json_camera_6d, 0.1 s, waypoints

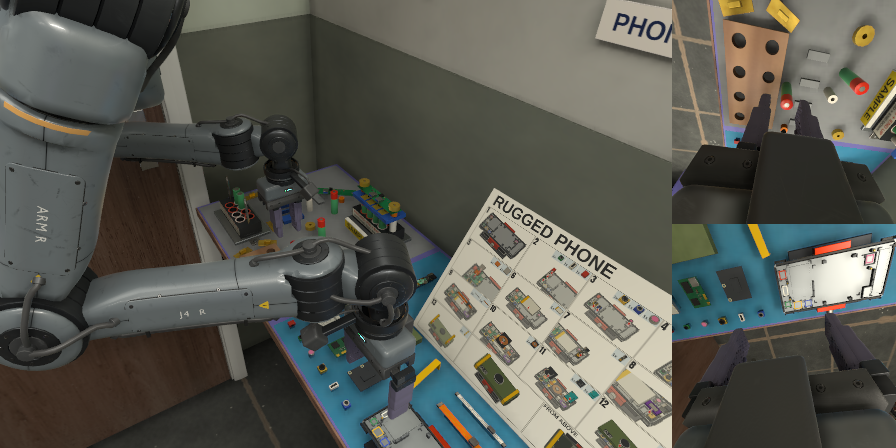R 56 221 654, 2 80 60, 51 51 -69, 94. L -104 5 981, 1 80 60, 86 -32 40, 32. Base. Camera 1497, -2 -80 -60
{"right": {"position": [0.056, 0.221, 0.654], "rotation": [0.858, -0.320, 0.402, 0.513, 0.510, -0.690], "gripper": 0.094}, "left": {"position": [-0.104, 0.005, 0.981], "rotation": [-0.513, -0.513, 0.688, 0.858, -0.320, 0.402], "gripper": 0.032}, "base": [0.000, 0.000, 0.000]}

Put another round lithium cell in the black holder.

{"right": {"position": [0.056, 0.221, 0.654], "rotation": [0.858, -0.320, 0.402, 0.513, 0.511, -0.690], "gripper": 0.094}, "left": {"position": [-0.098, 0.013, 0.977], "rotation": [-0.514, -0.511, 0.689, 0.858, -0.319, 0.403], "gripper": 0.032}, "base": [0.000, 0.000, 0.000]}
